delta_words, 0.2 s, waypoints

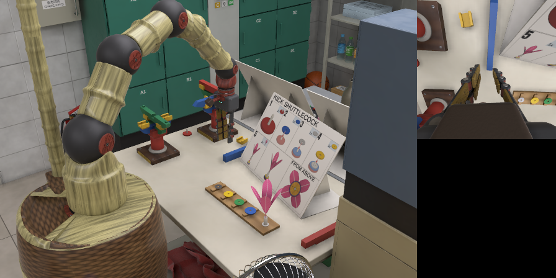R 42 879 1654, -1 100 -1, 65 0 -76, 32. Base. Camera 983, -1 47 88, 100 3 0

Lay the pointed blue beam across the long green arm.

R right 14 down 23 near 1 cw 4 tipright 1 B500500500
